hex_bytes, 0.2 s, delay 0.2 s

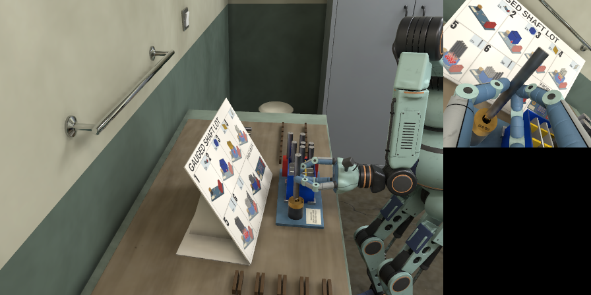R 191 596 946, -99 3 16, 15 -10 98, 8, tips 0 -20 146, 1 6 144, -9 5 142. Base. Camera 750, -1 47 88, 100 3 0

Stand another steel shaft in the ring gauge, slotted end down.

7BE8047F37F487680FEAE800800800800800800800800800800800800
